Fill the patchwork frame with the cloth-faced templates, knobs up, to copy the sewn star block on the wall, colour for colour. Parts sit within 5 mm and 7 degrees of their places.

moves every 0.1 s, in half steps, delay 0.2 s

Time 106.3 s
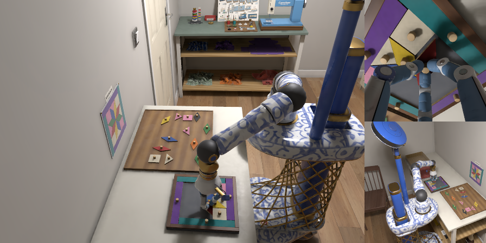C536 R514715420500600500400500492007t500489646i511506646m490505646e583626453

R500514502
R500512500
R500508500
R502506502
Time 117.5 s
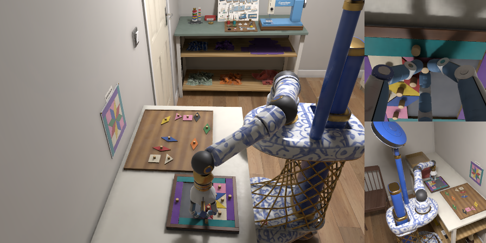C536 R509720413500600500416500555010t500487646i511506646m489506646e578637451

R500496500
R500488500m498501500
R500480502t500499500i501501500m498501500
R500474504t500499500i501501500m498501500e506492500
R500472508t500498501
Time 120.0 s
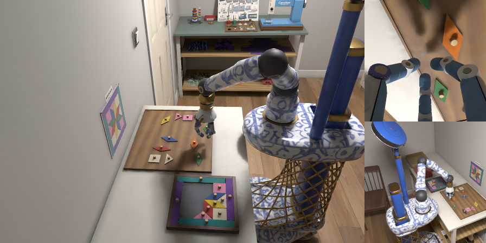C536 R520712519500600499447501585018t500483647i515509647m485508646e571604472

R509506582502510498500
R504506560502508498500
R502504538
R503504522502502500500
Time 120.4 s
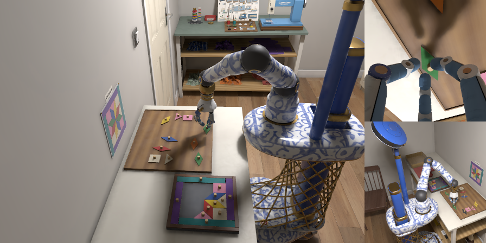C536 R522713540500600499455501589018t500483647i515509647m485508646e557604483

R502502510
hold
hold
R500512502
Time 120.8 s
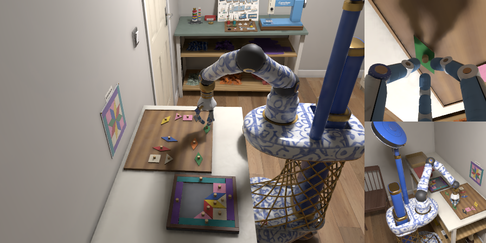C536 R522713543500600500455500589018t500483647i515509647m485508646e555604485

R500526502
R500530502
R502528500t500503500i497498500m502499501
R502522500t500505500i495497500m504498501
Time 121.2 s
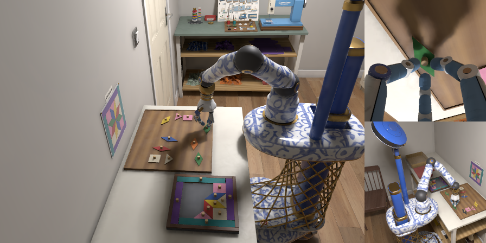C536 R522718543500600500455500589018t500483647i515509647m485508646e552606486

R500514500t500505500m504498500
Rt500505500i495497500m505497500
Rt500505500i495497500
Rt500502499i496498498m504498498
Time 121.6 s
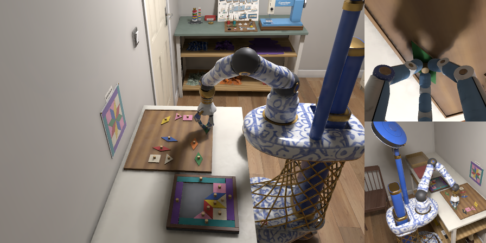C536 R522721543500600500455500590010t500487647i511506647m488507647e551608486

Rt500505497i492496495m508496495
Rt500508495i488493492m512493492
Rt500509495
R500498500i489494493
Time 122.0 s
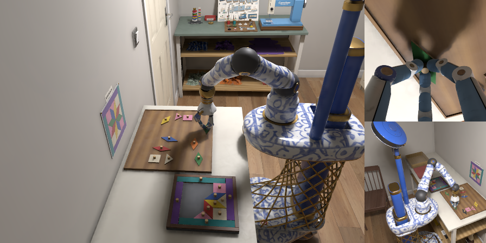C536 R522721543500600500455500589008t500488647i510506647m489506647e551608486

R500490500
R500480500e510492494
R500472496e516490491
R500470490e522486489
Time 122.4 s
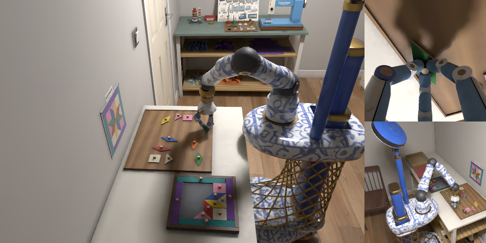C536 R522719543500600500455500590007t500489646i509505647m489506647e551607486

R499472474500504500500e531486481
R498478450500506500500e541490466
R495486420500508500500e552496452
R494492398500510500500e562502443
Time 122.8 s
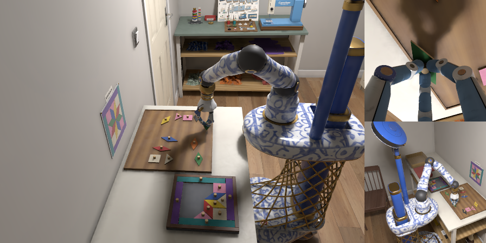C536 R522713538500600500457500590007t500489646i509505646m489506646e558604481

R493496384500510500500e570510441
R493498376498510500500e570514443
R495500374498512500500e568518447
R493500374498512500500e564518453
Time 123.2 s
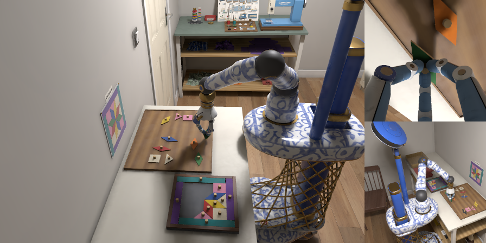C536 R520712514500600501464499593007t500489646i509505646m489506646e572606469

R493500374498512500500e558522460
R493500374498512500500e553524466
R493502374498512502500e547526470
R495500374498512500500e539528472
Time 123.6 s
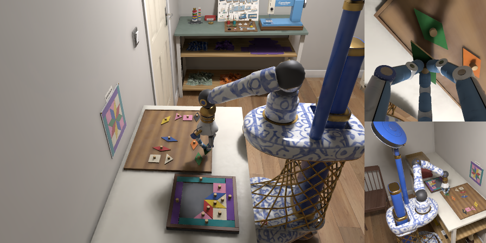C536 R519712491500600501472499596007t500489646i509505646m489506646e582610461

R495500374498514500500e531530475
R493502376498512500500e523534477
R493504386498510500500
R494504400498510500500
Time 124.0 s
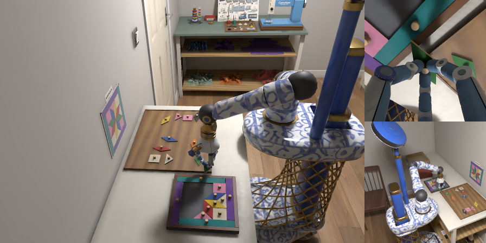C536 R518712464500600501481499598007t500489646i509505646m489506646e591616455

R495506422498508500500
R496506442498506500500
R494504462
R497504480498502502500e502514494
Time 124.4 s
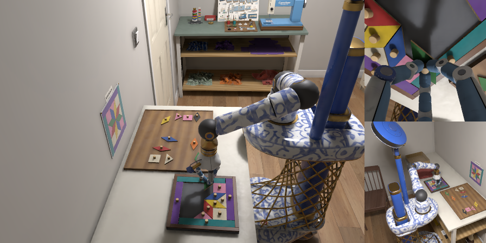C536 R516713444500600501487499599007t500489646i509505646m489506646e592624451

R500502492
R500500498
R498500500498500500500
hold
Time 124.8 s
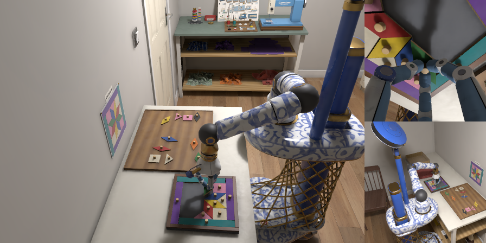C536 R516714441500600501488499599007t500489646i509505646m489506646e593626450

hold
R500506502500502500500
R500514500
R498518500500502500500
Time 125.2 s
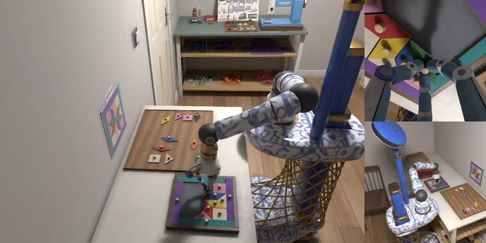C536 R516715441500600500489500599007t500489646i509505646m489506646e592626450

R500518500
R500516502
R500512502
R500508500
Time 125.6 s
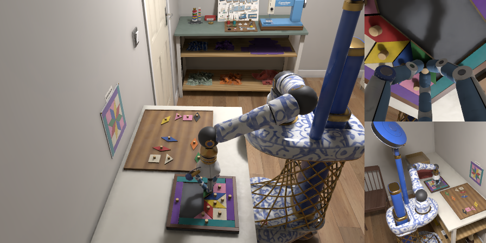C536 R516718441500600500490500599007t500489646i509505646m489506646e591627450

R504506500
hold
R504500502
hold
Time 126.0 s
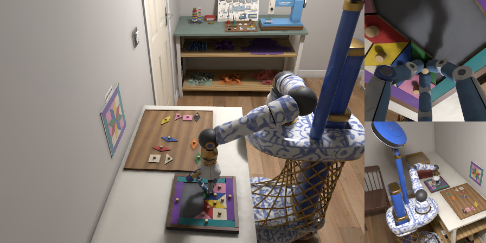C536 R516720441500600500490500599007t500489646i509505646m489506646e592628450

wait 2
R500500500t500504498i495497497m505497497
R500502500t500501500i499500500m501500500
Rt500499500i501500500m499500500
Rt500498500i501501500m499501500
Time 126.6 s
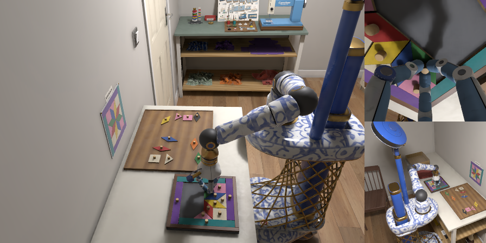C536 R517720441500600500490500599007t500489646i510505647m489506647e592628450

R500500500t500498500i502501500m498501500
R500498500t500497500i502501500m497501500
R500490500t500496500i504502500m496502500
R500480500m497502500
R500474502m499501500
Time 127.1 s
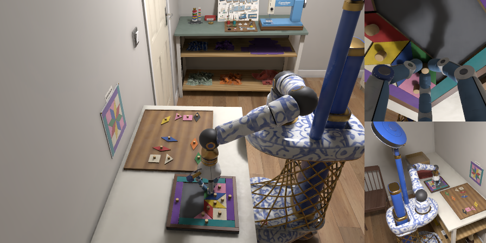C536 R517720441500600500490500599014t500485647i512507647m486507647e592627450

R500472506500496500500i501501500
R499474516500486500500
R495478530500474500500e496482508
R490486550502460500500e490480510
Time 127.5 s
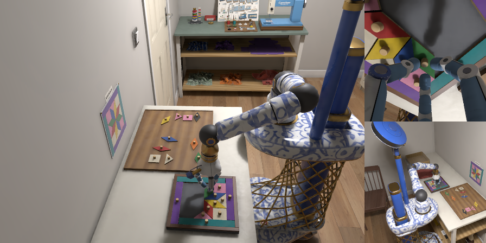C536 R517715441500600500489500599019t500483647i515508647m485509647e592625451

R489492563502448500500e483474515
R487496573500442498500e477466521
R487498579500438500500e473466523
R487498581502434500500
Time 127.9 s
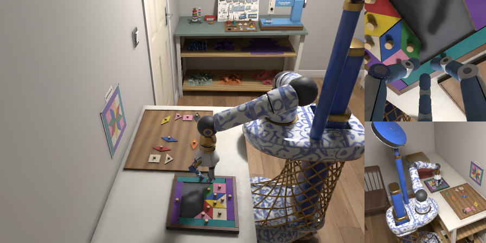C536 R515712452500600500457500590019t500483647i515509647m485509647e589618455

R487498579502434500500
R487500579502434500500
R487500579502436500500e465472531
R489502573502442500500e467478529
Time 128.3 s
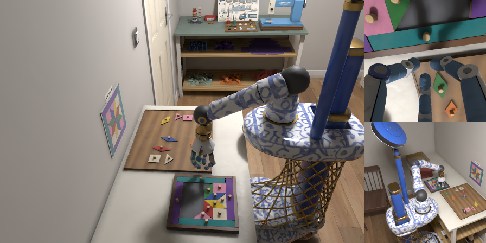C536 R513712467500600500424500565019t500483647i515509647m485509647e584612459

R489504563502448500500e467482527
R492504550502458500500e473486523
R494506538500468500500e479492517
R495504524500480500500
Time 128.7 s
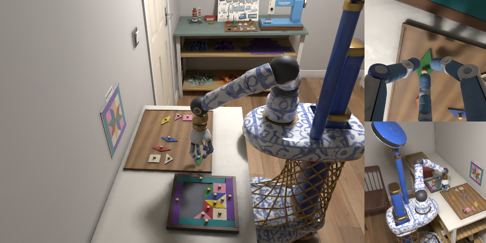C536 R510712482500600500404500528019t500483647i515509647m485509647e577606466

R496504512500488500500
R500502506
hold
hold
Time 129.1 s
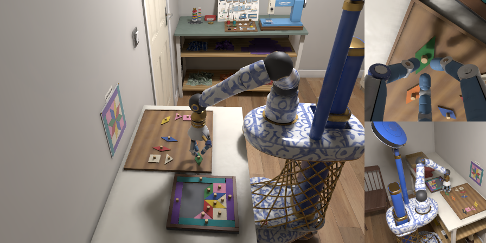C536 R509713488500600500401500511019t500483647i515509647m485509647e574605469

hold
R500512500
R500524502
R500530502
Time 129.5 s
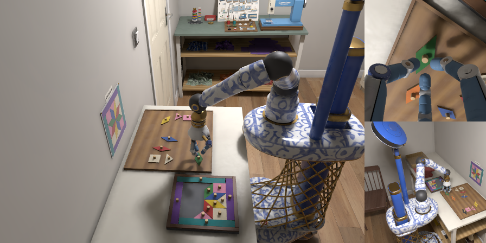C536 R509714488500600500401500510019t500483647i515509647m485509647e574605469

R500528502t500503500i497498500m503499500
R500522500t500505500i495497500m505498500
R500514498t500505500
Rt500505500i495497500m505497500
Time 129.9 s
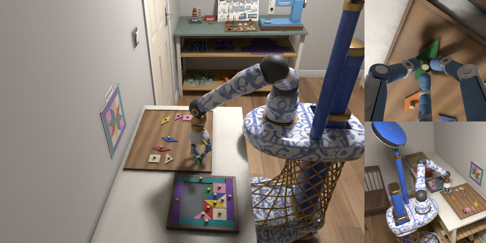C536 R509720488500600500401500511016t500484647i514508647m486508647e571608468

Rt500505500i495497500m505497500
R500500502t500502499i496498498m503498498
Rt500505497i492496495m507495495
Rt500508495i488493492m511493492
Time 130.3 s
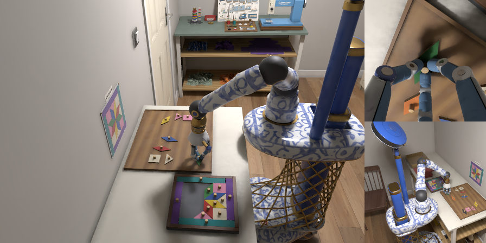C536 R509721488500600500401500511009t500488648i510506648m489507648e570608468

Rt500509495i489494493
R500498500
R500490500
R500480500m511494494
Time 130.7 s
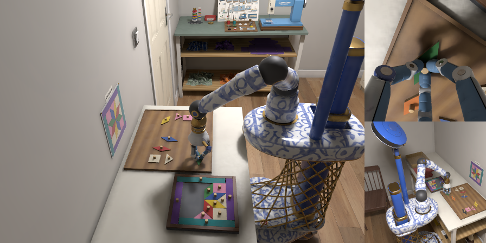C536 R509721488500600500401500511007t500488646i509505647m490506646e570609468

R500472498
R500470490500502500500
R499472470500506500500e521500487
R498478446500512500500
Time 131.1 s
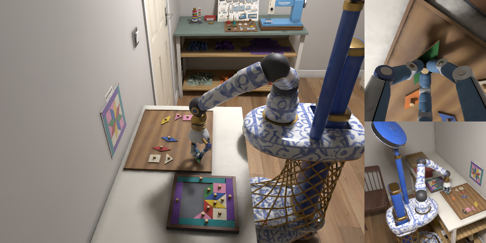C536 R509717488499600500401500511007t500489646i509505646m490506646e572606469

R497486414500516498500
R496492390500522498500
R493496374500526500500e528542461
R495498366500526502500e524552459
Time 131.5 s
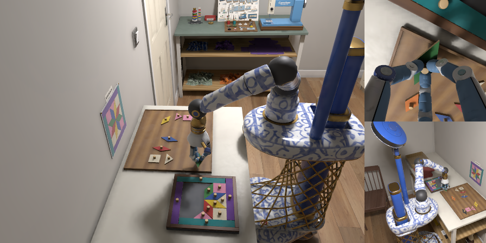C536 R508712474500600500402500520007t500489646i509505646m490506646e577608465

R494500364498526500500e515554465
R494502364498528500500
R493504374498526500500
R496506390498522500500
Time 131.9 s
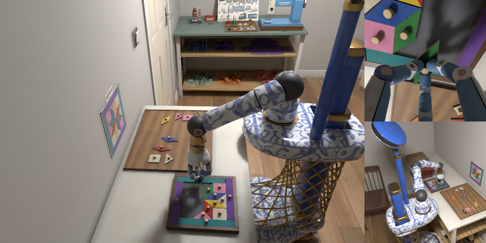C536 R507712446500600501408500539007t500489646i509505646m490506646e581618457

R497506414498518500500
R495506436498514502500
R496506458496508502500
R499504476496504500500e496516496
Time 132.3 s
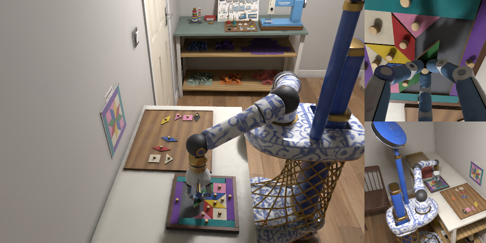C536 R506713425500600502415500553007t500489646i509505646m490506646e579628453

R498502490
hold
hold
hold
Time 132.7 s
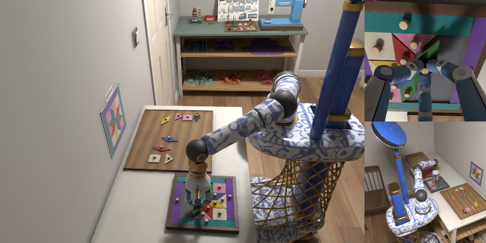C536 R505714420500600500417500555007t500489646i509505646m490506646e577632453

R500506500500498500500
R500514500
R500518500
R500518500
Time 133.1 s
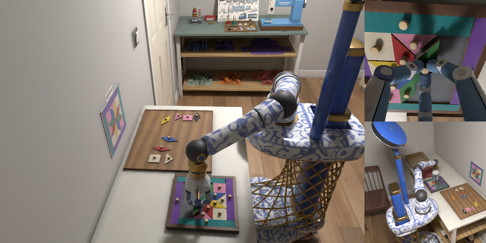C536 R505715420500600500416500554007t500489646i509505646m490506646e577632453

R500516500
R500512500
R500508500
R502506500
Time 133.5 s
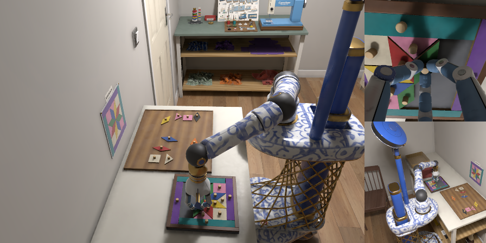C536 R505719420500600500416500554007t500489646i509505646m490506646e576634452

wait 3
R500500500t500504498i495497497m505497497
R500502500t500499500i499500500m501500500
Ri501500500m499500500
Rt500498500i501501500m499501500
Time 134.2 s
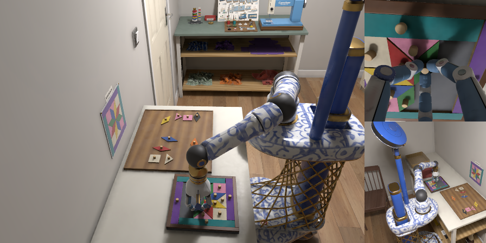C536 R505720420500600500416500554009t500487647i510506647m489506647e576635452

R502500500t500498500i502501500m498501500
R502498500t500497500i503502500m497502500
R500490500t500497500i504502500m496502500
R498480500i504502500m498501500
R498474502500498500500
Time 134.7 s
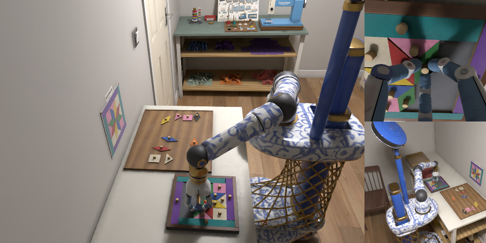C536 R506720420500600500416500554014t500485647i512507647m487508647e577635452

R498470508t500499500i501501500
R489474526500494500500
R480478547500490500500
R467486571500486500500e488478512
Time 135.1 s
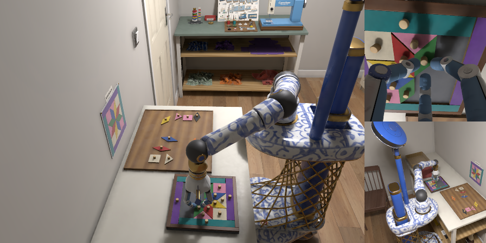C536 R505714421500600500415500553019t500483647i515509647m485509647e577632453

R460490592500482500500e481478515
R452496606502478500500
R449498614502476500500
R449500614502476500500
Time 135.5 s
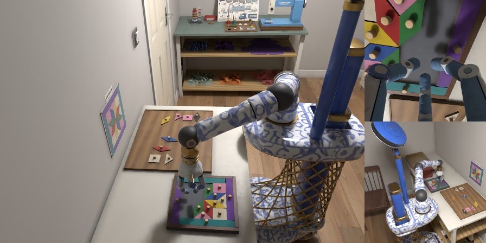C536 R497712440500600500409500541019t500483647i515509647m485509647e573625457

R449498616500478500500e453486534
R451498616500476500500
R451500614502476500500
R454502604502478500500
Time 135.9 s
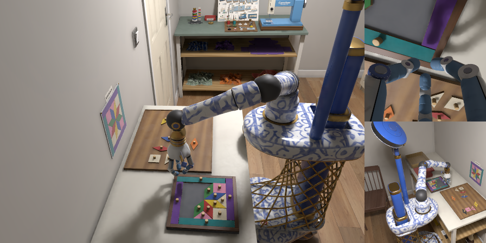C536 R487712462500600499404500527019t500483647i515509647m485509647e565622462

R460504592502482500500e453504536
R467506573500486500500e463506530
R476506555500488500500e473506523
R485504535500492502500
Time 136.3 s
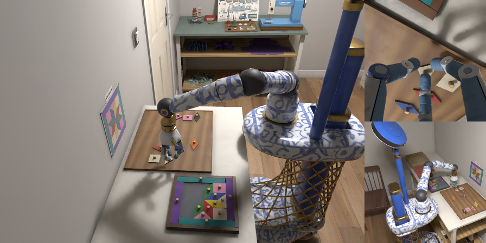C536 R478712483500600500401500512019t500483647i515509647m485509647e554621471

R491504520
hold
R498500502502500500500
hold
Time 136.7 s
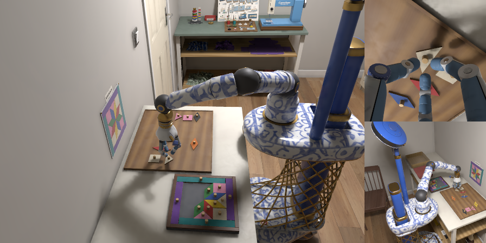C536 R475713489500600500400500507019t500483647i515509647m485509647e550622475

hold
R500512502
R500524502
R500530500
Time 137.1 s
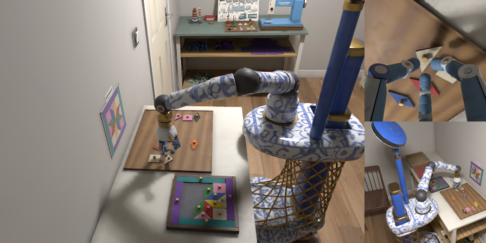C536 R475714490500600501400500507019t500483647i515509647m485509647e550622475

R502528500t500503500i498498500m502499500
R502522500t500505500i496497500m504497500
R500514500t500505500i496497500m504497500
Rt500505500i495498500m505497500
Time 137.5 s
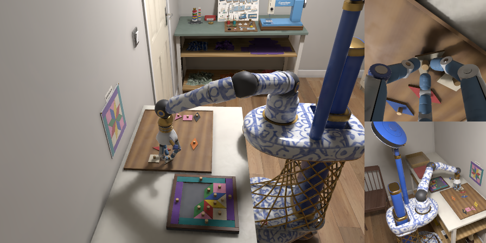C536 R475720490500600501400500507015t500485647i514508647m486508647e548625475

Rt500505500i495498500m505498500
Rt500501499i498499499m502499499
Rt500504497i494496496m506497496
Rt500507495i490494493m510494493
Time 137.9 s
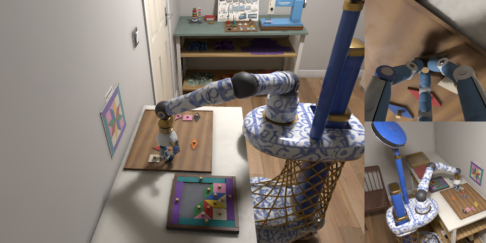C536 R475721490500600501400500507009t500488647i511506648m489506648e548625475

Rt500509496i489494493m511494493
Rt500508496
R500490500
R500480500
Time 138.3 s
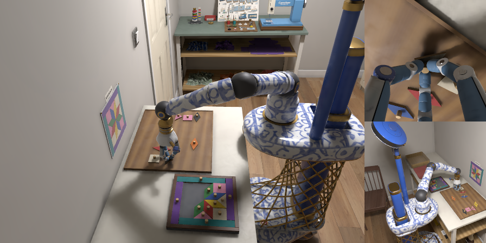C536 R475721490500600501400500507007t500489646i510506646m490505646e548625475

R502472498
R504470496500504500500
R512472488500514500500
R521478479500524500500
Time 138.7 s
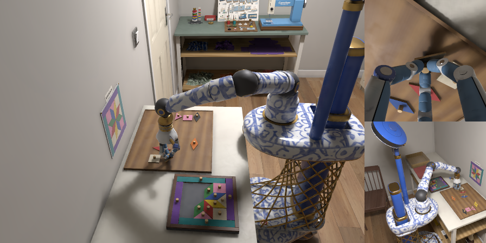C536 R476716489500600500400500508007t500489646i510506646m490506646e550623475

R533484465500538500500e535494471
R542492454500550500500e545498462
R548496446500558500500e550500460
R550498444500562500500e552502460
